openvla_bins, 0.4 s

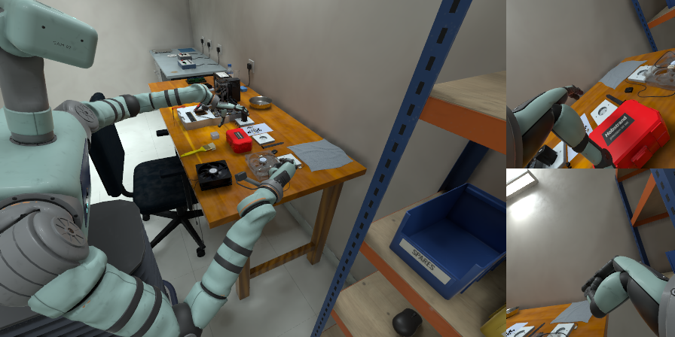R 82 -21 703, -2 -37 93, 87 -47 -17, 0, tips 18 37 67, 15 41 105, 5 37 63. L -86 -213 1115, 32 82 48, -92 39 -6, 81, tips 13 32 88, 18 -110 90, 3 -111 91. Camera 1352, 1 -81 -59

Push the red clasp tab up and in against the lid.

128 128 128 128 128 128 0 128 128 128 128 128 128 128 128 128 111 105 103 128 128 128 255 128 128 128 128 128 128 128 128 128
